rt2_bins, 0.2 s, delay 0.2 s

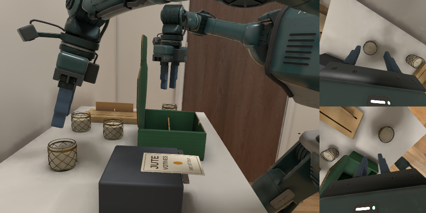R 390 -172 131, 1 0 -100, -69 -73 -1, 30. L 606 131 108, 26 6 -96, 25 -97 0, 68. Base. Camera 418 572 243, -1 -97 -24, -100 -1 5

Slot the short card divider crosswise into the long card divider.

0 159 119 125 126 127 161 185 128 128 128 128 128 128 96 128 128 128
